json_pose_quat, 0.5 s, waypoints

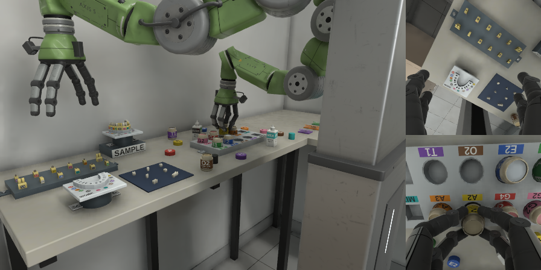R 431 -222 61, 9 0 -100, 0 100 0, 12, tips 19 -15 146, 18 14 146, -18 14 146, -18 -14 146. L 402 352 207, 0 0 -100, 52 -85 0, 126, tips 18 74 147, 18 -74 147, -18 -74 147, -18 74 147. Base. Camera -252 579 304, 68 -69 -26, -71 -71 1
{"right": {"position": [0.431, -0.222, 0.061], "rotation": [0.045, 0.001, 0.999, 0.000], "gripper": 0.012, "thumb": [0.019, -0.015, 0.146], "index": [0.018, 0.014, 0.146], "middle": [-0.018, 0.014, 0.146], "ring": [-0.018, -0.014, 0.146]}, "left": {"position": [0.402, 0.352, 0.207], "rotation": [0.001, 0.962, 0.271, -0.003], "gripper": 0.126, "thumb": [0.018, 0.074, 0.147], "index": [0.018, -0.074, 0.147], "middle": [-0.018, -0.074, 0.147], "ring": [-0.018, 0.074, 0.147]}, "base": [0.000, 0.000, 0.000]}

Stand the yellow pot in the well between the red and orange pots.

{"right": {"position": [0.431, -0.222, 0.039], "gripper": 0.000, "thumb": [0.019, -0.011, 0.145], "index": [0.018, 0.008, 0.144], "middle": [-0.018, 0.008, 0.144], "ring": [-0.018, -0.007, 0.144]}}
